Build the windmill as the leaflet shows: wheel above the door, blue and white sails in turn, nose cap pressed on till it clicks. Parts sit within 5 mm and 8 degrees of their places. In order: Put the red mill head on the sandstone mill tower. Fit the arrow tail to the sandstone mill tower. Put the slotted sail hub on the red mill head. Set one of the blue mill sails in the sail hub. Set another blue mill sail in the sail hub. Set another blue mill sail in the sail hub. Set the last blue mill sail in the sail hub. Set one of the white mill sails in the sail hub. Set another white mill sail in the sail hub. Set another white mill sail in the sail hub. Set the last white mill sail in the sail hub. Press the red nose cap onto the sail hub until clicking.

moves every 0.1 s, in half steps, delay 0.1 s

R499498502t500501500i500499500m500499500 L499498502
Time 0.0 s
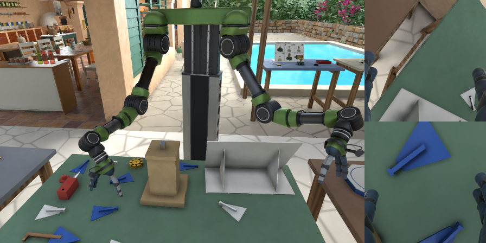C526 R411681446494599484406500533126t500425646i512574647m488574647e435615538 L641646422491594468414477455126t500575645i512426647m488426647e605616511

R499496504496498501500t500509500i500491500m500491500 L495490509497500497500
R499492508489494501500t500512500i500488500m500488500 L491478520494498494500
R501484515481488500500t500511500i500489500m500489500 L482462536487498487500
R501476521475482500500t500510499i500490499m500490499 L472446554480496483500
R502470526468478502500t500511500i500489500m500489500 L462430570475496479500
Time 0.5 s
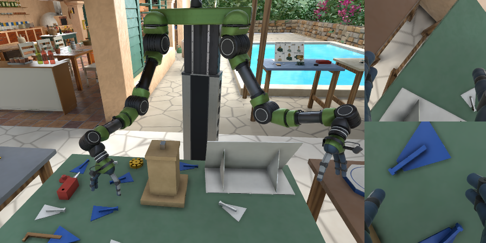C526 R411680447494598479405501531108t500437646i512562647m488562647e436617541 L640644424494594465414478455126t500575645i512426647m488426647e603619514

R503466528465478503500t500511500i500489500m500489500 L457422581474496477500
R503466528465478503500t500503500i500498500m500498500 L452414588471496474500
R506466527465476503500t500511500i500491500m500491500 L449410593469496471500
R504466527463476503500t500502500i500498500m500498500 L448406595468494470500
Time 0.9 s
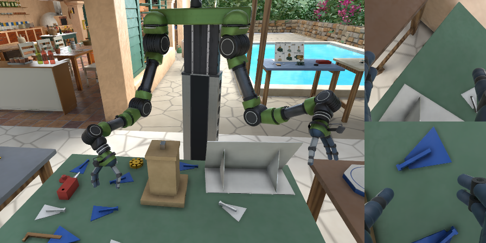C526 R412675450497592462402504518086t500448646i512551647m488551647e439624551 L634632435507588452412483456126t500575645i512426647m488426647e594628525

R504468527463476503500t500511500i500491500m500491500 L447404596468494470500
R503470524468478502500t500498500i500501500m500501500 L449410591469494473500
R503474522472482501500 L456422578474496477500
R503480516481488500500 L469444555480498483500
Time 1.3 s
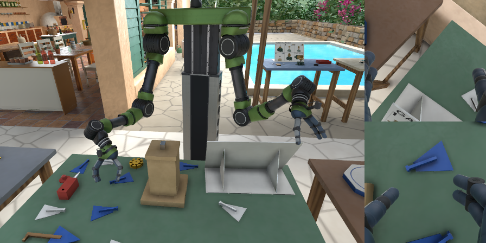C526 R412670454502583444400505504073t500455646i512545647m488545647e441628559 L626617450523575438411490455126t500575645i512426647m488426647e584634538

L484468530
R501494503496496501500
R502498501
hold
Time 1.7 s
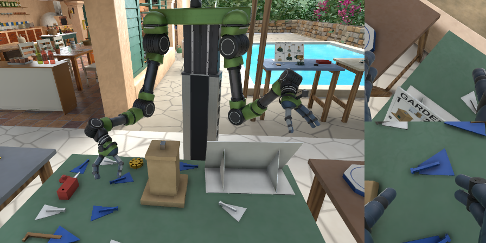C526 R413667456505578437400505498080t500451646i512548647m488548647e441629561 L622610456529568432411493455126t500575645i512426647m488426647e579635544

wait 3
L501498504
R499500504
L501498504
hold
hold
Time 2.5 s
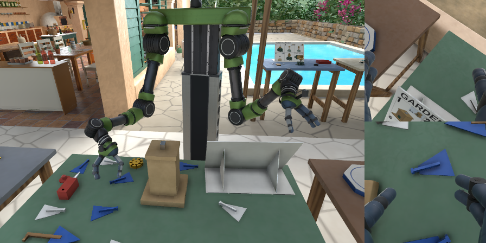C526 R413668456505578437400504498080t500451646i512548647m488548647e441629562 L622610456529568432411493455126t500575645i512426647m488426647e579635544

hold
B504497496
B513490487
L497498501501500498500 B525480474
R492504498 B535470463
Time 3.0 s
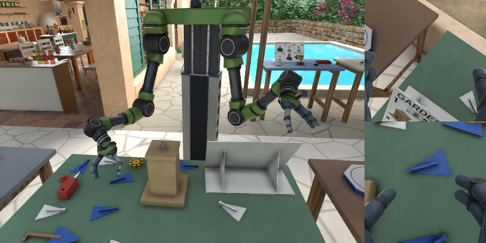C526 R409667456503578437400504499080t500451646i512548647m488548647e438629561 L619610454527568432410492456126t500575645i512426647m488426647e576635541

B542464456
L488498498 B544463455
B541466458
B533473465
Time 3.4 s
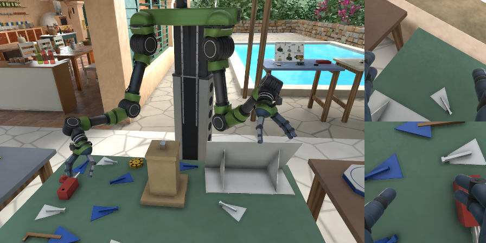C526 R374668459497578437401505511080t500451646i512548647m488548647e417629561 L581610432520568429406494467126t500575645i512426647m488426647e551635525

B522482476
hold
hold
hold
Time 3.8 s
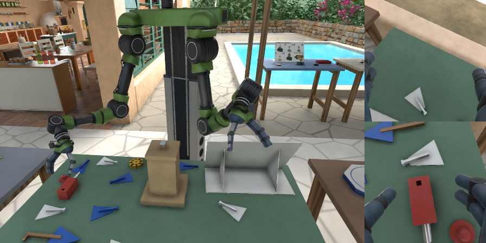C526 R353668464492578438402505518080t500451646i512548647m488548647e404629563 L558609422515568428404494474126t500575645i512426647m488426647e535635516

hold
hold
hold
hold
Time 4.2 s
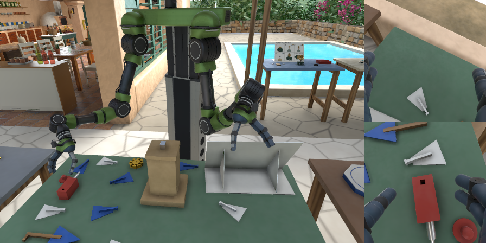C526 R355667464492578438402504518080t500451646i512548647m488548647e404629562 L560610423515568428404493474126t500575645i512426647m488426647e535635517

hold
hold
hold
hold
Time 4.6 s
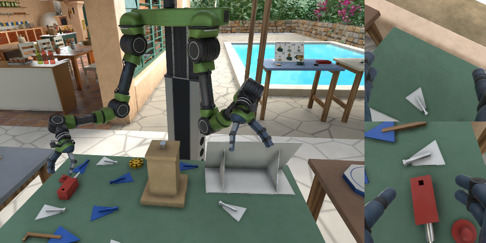C526 R354667464492578438402504518080t500451646i512548647m488548647e404629562 L559610422515568428404494474126t500575645i512426647m488426647e535635517

hold
hold
R503502509493496502500
R507506517486494504500
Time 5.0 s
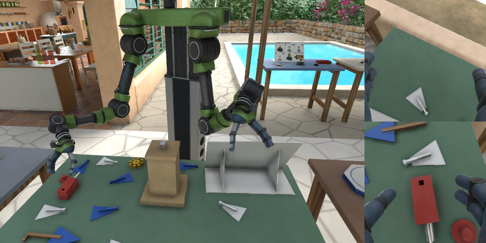C526 R354668464492578438402504518080t500451646i512548647m488548647e404629562 L559610422515568428404494474126t500575645i512426647m488426647e535635517

R514512528476490509500
R517516533471488512500
R515534524473488510500
R510548509482492509500
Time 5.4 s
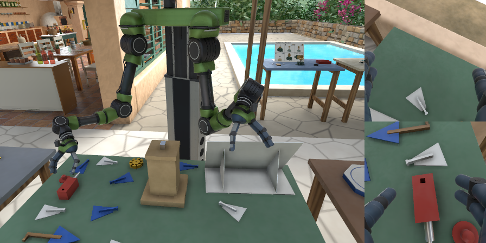C526 R356669467493571430401503513080t500451646i512548647m488548647e407631567 L560610422515568428404494474126t500575645i512426647m488426647e535635517

R504542501490496505500
R503526499
hold
hold
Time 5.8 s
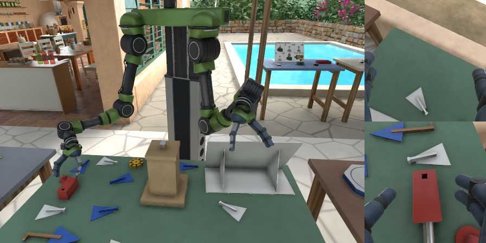C526 R357675468493564424400500509080t500451646i512548647m488548647e409632569 L559610422515568428404494474126t500575645i512426647m488426647e535635517

R501500503
hold
R501514498t500507500i500492500m500492500
R502542492t500502500i500499500m500499500
R502566486t500510499i500493499m500493499
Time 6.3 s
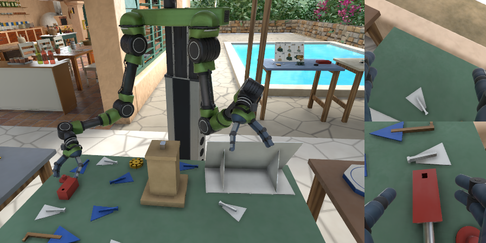C526 R357676468493564424400500509078t500452646i512547647m488547647e409632569 L560610422515568428404494474126t500575645i512426647m488426647e535635517

R500580481t500504500i500495500m500495500
R499570483t500505500
R500550487t500503500i500498500m500498500
R500528494t500512498i500492499m500492499
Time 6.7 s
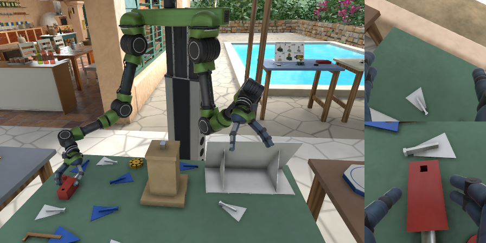C526 R357687465493564424400500509064t500459646i512540647m488540647e406631566 L559610422515568428404494474126t500575645i512426647m488426647e535635517

Rt500502500i500498500m500498500
Ri500499500m500499500
hold
hold
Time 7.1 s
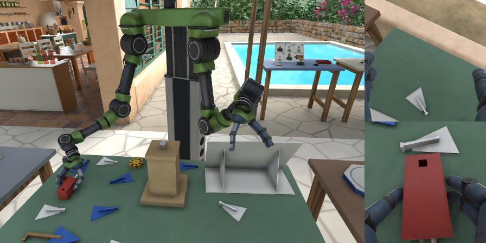C526 R357691464493564424400500509056t500464645i512537646m488537646e405630564 L559610422515568428404494474126t500575645i512426647m488426647e535635517

Rt500499500
Rt500504500i500496500m500496500
Rt500505500i500495500m500495500
Rt500505500i500495500m500495500
Rt500505500i500495500m500495500
Rt500505500i500495500m500495500
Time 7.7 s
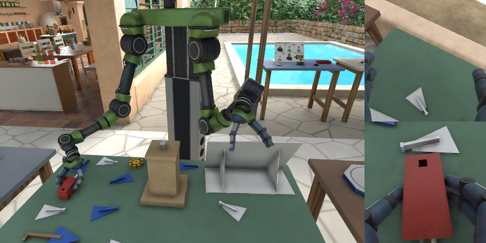C526 R357691464493564424400500509050t500466646i512533647m488533646e405630564 L559610422515568428404494474126t500575645i512426647m488426647e535635517

Rt500505500i500495500m500495500
Rt500504499i500497500m500497500
Rt500513496i500491498m500491498
Rt500522493i500484496m500484496
Rt500524492i500481495m500481495
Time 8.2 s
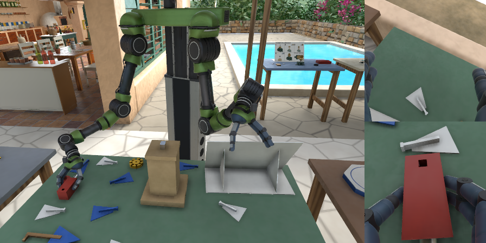C526 R357691464493564424400500509044t500470645i512531647m488531647e405630564 L559610422515568428404494474126t500575645i512426647m488426647e535635517

Rt500524492i500480494m500480494
Rt500523492
R499496502
R501482503
R502462501
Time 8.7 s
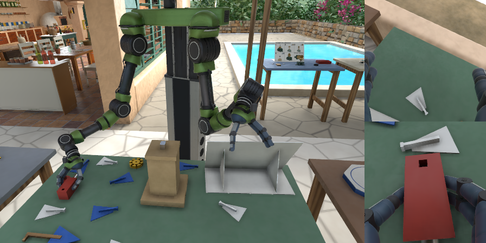C526 R357691464493564424400500509042t500471645i512530646m488530646e405630564 L559610422515568428404494474126t500575645i512426647m488426647e535635517

R511426497
R527396494501500498500
R553380492501498498500
R576382493
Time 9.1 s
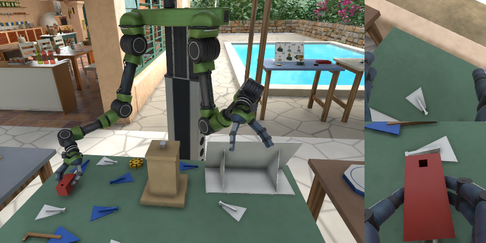C526 R359682463493564424400500509042t500471645i512530646m488530646e407631566 L559610422515568428404494474126t500575645i512426647m488426647e535635517

R598394496501496498500
R610404498501496496500
R617412502
R620416506501498496500
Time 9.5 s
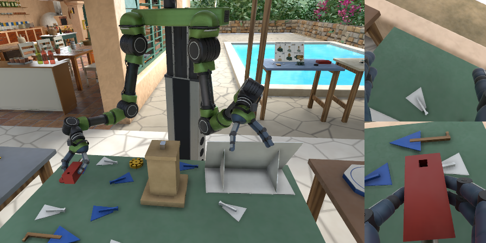C526 R373664462494565425400501508042t500471645i512530646m488530646e416634571 L560610422515568428404494474126t500575645i512426647m488426647e535635517

R623420509503498499500
R623420509502500501500
R624420507503502503500
R625420505503504503500
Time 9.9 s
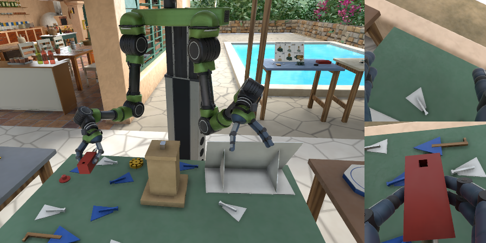C526 R390653463495567426400502508042t500471645i512530646m488530646e423636576 L560610422515568428404494474126t500575645i512426647m488426647e535635517

R625422503503506503500
R625422503501506503500
R625424503501506503500
R627426506
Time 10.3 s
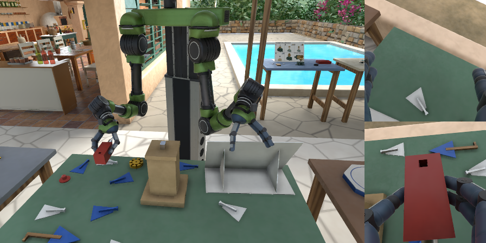C526 R413639464491568427401499511042t500471645i512530646m488530646e428637580 L560610422515568428404494474126t500575645i512426647m488426647e535635517

R628428506498502499500
R628430508
R630434507497500497500
R630436507496498499500
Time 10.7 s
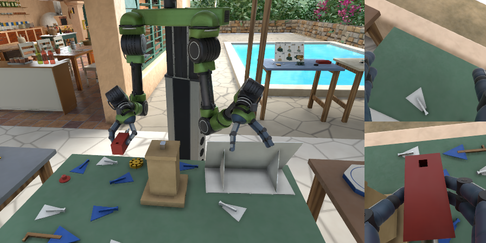C526 R433627464489568428401498514042t500471645i512530646m488530646e430637579 L560610422515568428404494474126t500575645i512426647m488426647e535635517

R633440504494498500500
R635444500493498502500
R637452500491496503500
R634462502491496503500
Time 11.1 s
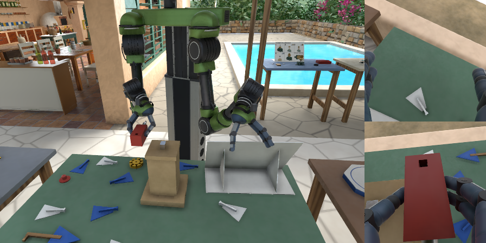C526 R455618465489566426401498513042t500471645i512530646m488530646e433636574 L560610422515568428404494474126t500575645i512426647m488426647e535635517

R614488506491496503500
R586512507
R550522508495498503500
R522514505496498501500
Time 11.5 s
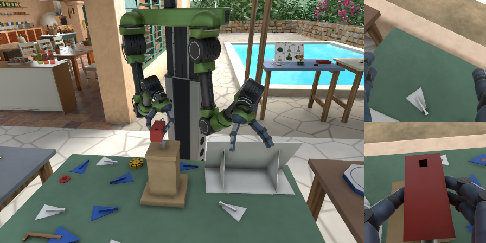C526 R473614465488563423401496512042t500471645i512530646m488530646e438635571 L560610422515568428404494474126t500575645i512426647m488426647e535635517

R505506504
hold
hold
hold
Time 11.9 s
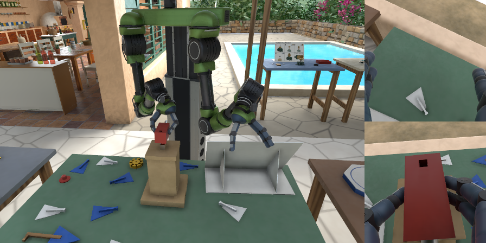C526 R477617465489561422401496511042t500471645i512530646m488530646e438635573 L560610422515568428404494474126t500575645i512426647m488426647e535635517

R504514501499502504500
R506526500498504508500
R506530500
R504520501
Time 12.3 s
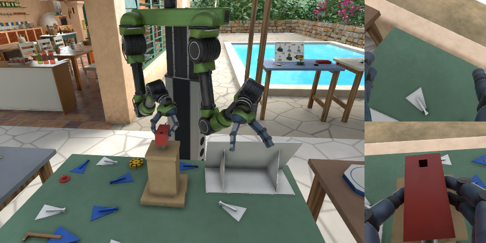C526 R478619465486560421401494513042t500471645i512530646m488530646e438636573 L560610422515568428404494474126t500575645i512426647m488426647e535635517

R501512503
R499508502
hold
R496502501
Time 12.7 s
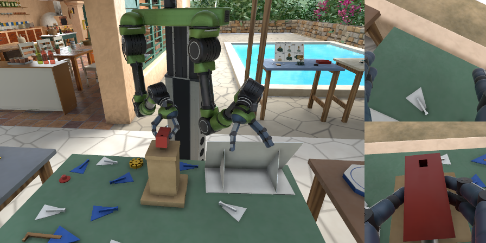C526 R478622464485560421401493513042t500471645i512530646m488530646e438636575 L560610422515568428404494474126t500575645i512426647m488426647e535635517

R496500501
R494500500
R494500498503500497500
R494500498507500492500t500522493i500480494m500480494
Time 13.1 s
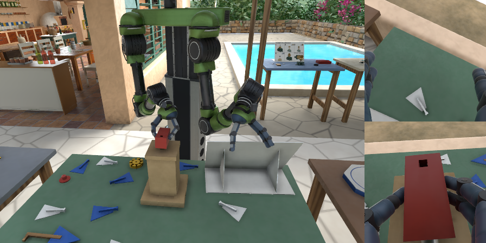C526 R477622464485560421401493513042t500471645i512530646m488530646e437636575 L560610422515568428404494474126t500575645i512426647m488426647e535635517

R496500501508500490500
R497502501508500490500
R499504504
R499506504504500495500
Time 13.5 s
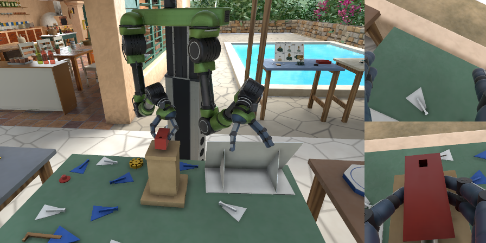C526 R477623463489564424401498513042t500471645i512530646m488530646e437636574 L560610422515568428404494474126t500575645i512426647m488426647e535635517

hold
hold
hold
hold
R499506502
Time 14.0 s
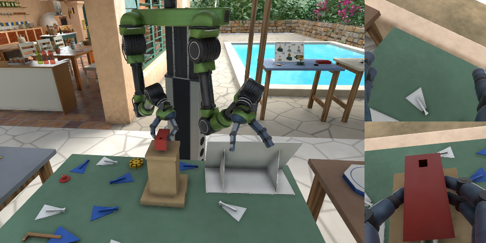C526 R477624464490565425401499513042t500471645i512530646m488530646e437636574 L560610422515568428404494474126t500575645i512426647m488426647e535635517

R499512502
R501516503
R501516504
R501514504
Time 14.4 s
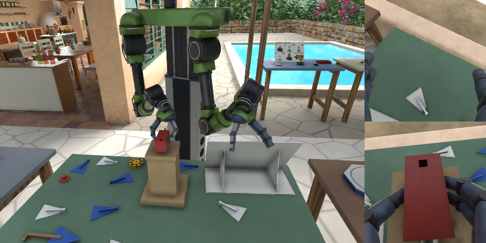C526 R477626463490565425401499513042t500471645i512530646m488530646e437636575 L560610422515568428404494474126t500575645i512426647m488426647e535635517

R499510504
R499508504
R499506504
hold
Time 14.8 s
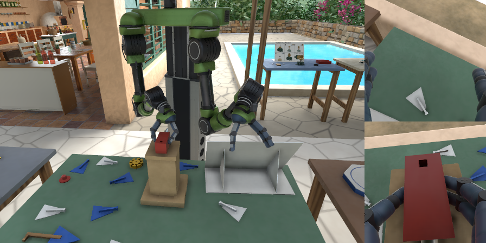C526 R477628463490565425401499513042t500471645i512530646m488530646e436636576 L560610422515568428404494474126t500575645i512426647m488426647e535635517

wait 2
R499498502t500519494i500485496m500485496
Rt500511499i500489499m500489499
Rt500495504i500509504m500506503
Rt500472505i500528504m500528504
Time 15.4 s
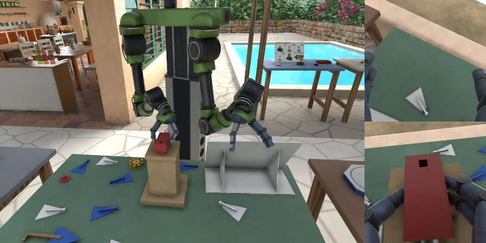C526 R477629463490565425401499513042t500471645i512530646m488530647e436636576 L560610422515568428404494474126t500575645i512426647m488426647e535635517

Rt500459500i500536501m500536501
Rt500465497i500534496m500536496
hold
Rt500490497i500510497m500510497
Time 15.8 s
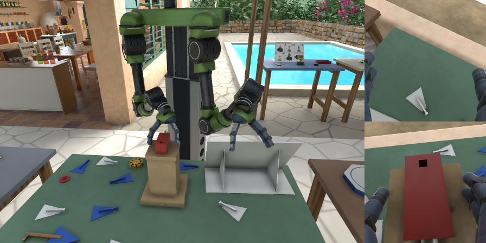C526 R477629463490565425401499513112t500435648i512564650m488564649e436636576 L560610422515568428404494474126t500575645i512426647m488426647e535635517

hold
Rt500502500i500496500m500496500
Rt500512500i500488500m500488500
R499498504m500488500
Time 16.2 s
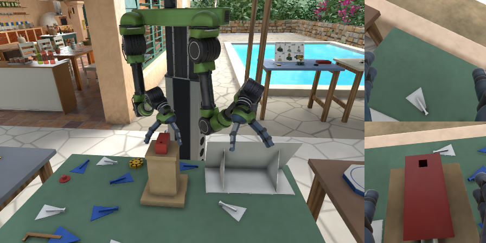C526 R477629463490565425401499513126t500426646i512572647m488572647e436636576 L560610422515568428404494474126t500575645i512426647m488426647e535635517

R499496504t500510499i500490499m500489499
Rt500510500i500490500m500489500
R501496504t500511500i500489500m500488500
R501494504t500512500i500488500m500488500
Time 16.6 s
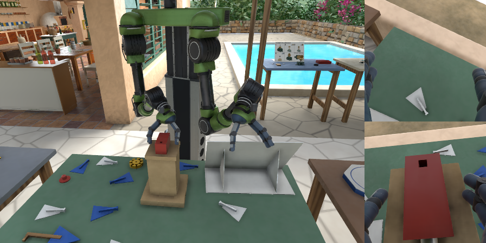C526 R477628464490565425401499513099t500441646i512558647m488557646e436636576 L560610422515568428404494474126t500575645i512426647m488426647e535635517

R501484509t500511499i500489498m500488496
R498468512500502500500t500511494i500488493m500488491
R484438518503506499500t500512488i500487487m500486485
R462412519505514497500t500513485i500488486m500488488
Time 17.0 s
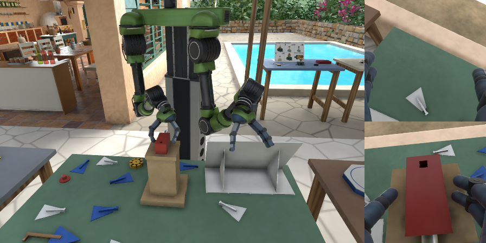C526 R477626464489565425401499513069t500455644i512542644m488541643e436636576 L560610422515568428404494474126t500575645i512426647m488426647e535635517

R427418512510524495500t500511490i500490491m500490493
R395444499513536492500t500511495i500490496m500490498
R373476488516542489500t500510498i500490499m500494499
R363494482519546487500t500506499i500494499m500494499
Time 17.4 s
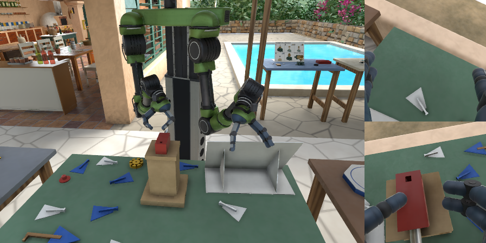C526 R468615466483569429403501524040t500470630i512528631m488526631e438635569 L560610422515568428404494474126t500575645i512426647m488426647e535635517

R360508486520546485500i500498499m500499499
R361516488518546485500t500503498i500498499m500497499
R363530489518546485500t500503500i500498500m500498500
R367544488517544487500t500502499i500498500
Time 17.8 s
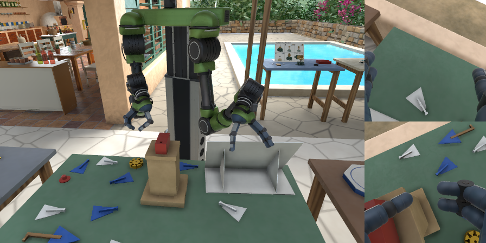C526 R445615463473577443412504547028t500477629i512522630m488522630e435634564 L560610422515568428404494474126t500575645i512426647m488426647e535635517

R373562488517544487500t500505498i500496499m500496499
R380578486516542489500t500501500i500499500m500499500
R387588484516540489500t500503499i500498499m500498499
R390592481514538488500t500498502i500501501m500501501
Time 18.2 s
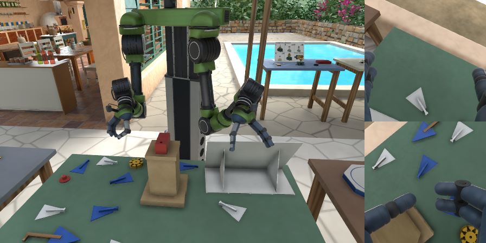C526 R424624461467585458427505568021t500481628i512519630m488519630e431633562 L560610422515568428404494474126t500575645i512426647m488426647e535635517

R394592470511538487500
R397588460507538485500
R409574456505534485500
R425558459502528488500
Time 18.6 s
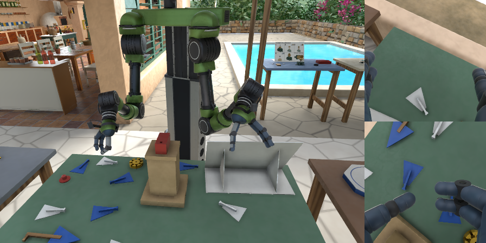C526 R407640456467590472443504582023t500479629i512520631m488519630e427633560 L560610422515568428404494474126t500575645i512426647m488426647e535635517

R452536474501518492500
R475516487
hold
hold
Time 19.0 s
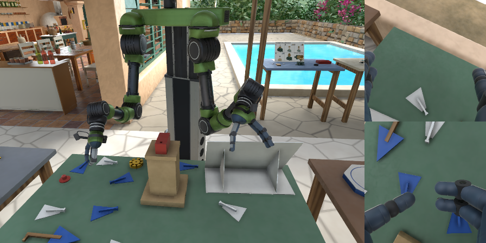C526 R397647450469592478455506589023t500479630i512520631m488519631e424631556 L560610422515568428404494474126t500575645i512426647m488426647e535635517

hold
hold
R499500502 B502499504
B508498515
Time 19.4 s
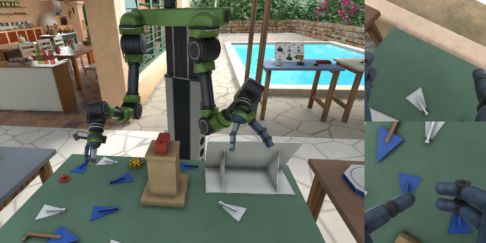C526 R397647450469592478455506589023t500479630i512520631m488519631e424631556 L560610422515568428404494474126t500575645i512426647m488426647e535635517

B517495531
B526493546
B533491559
B537490568
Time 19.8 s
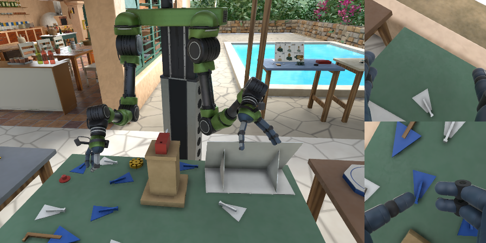C526 R404647436471592474446506584023t500479630i512520631m488519631e421631547 L569610425522568430407493464126t500575645i512426647m488426647e535635516

B540490572
B540490572
B537491568
B532492559
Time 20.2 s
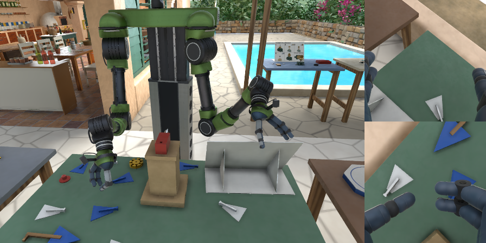C526 R423648409477592469430506571023t500479630i512520631m488519631e417631521 L587610432536568436416494446126t500575645i512426647m488426647e535635514

B526493547
B518495532
B508497516
hold
